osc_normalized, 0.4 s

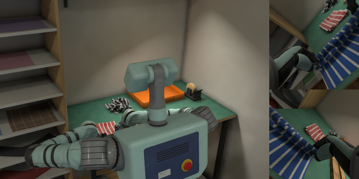R 544 -83 33, 1 0 -100, 100 0 1, 0, tips 14 38 102, 18 49 105, 4 50 104. L 532 118 34, 2 0 -100, -100 0 -2, 0, tips 13 -35 103, 18 -46 105, 3 -43 104. Base. Camera -706 539 1013, 78 -44 -44, -48 -87 2

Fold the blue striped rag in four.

[-0.154, -0.006, 0.007, 0.000, -0.002, -0.013, 1.00, 0.000, 0.000, 0.000, 0.000, 0.000, 0.000, 0.000, 0.000, 0.000, -0.117, -0.004, 0.001, 0.000, 0.000, 0.000, 1.00, 0.000, 0.000, 0.000, 0.000, 0.000, 0.000, 0.000, 0.000, 0.000, 0.000, 0.000, 0.000]
